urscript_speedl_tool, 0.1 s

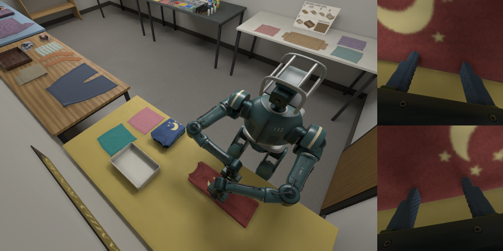R 223 1089 411, -3 100 -4, -76 1 66, 60. L 142 1091 319, 0 100 0, 76 0 -65, 60. Base. Camera 1125, -1 78 62, 100 2 0

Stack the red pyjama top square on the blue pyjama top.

speedl(in_tool([-0.001, 0.000, 0.020, 0.00, 0.00, 0.00]), a=5) # right
rq_move(116) # right
speedl(in_tool([-0.001, 0.000, 0.015, 0.00, 0.00, 0.00]), a=5) # left
rq_move(116) # left
set_base([0.000, 0.000, 0.00])
